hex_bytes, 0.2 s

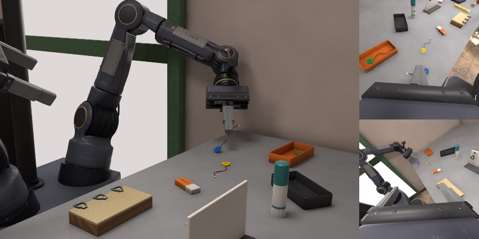R -234 107 671, 64 48 60, 49 35 -80, 110. L 127 281 1001, -1 67 -74, -100 0 1, 0. Camera 340, 0 25 97, 100 -1 0

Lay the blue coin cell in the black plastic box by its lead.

80080080080080080000094582B6FE800800800FFF
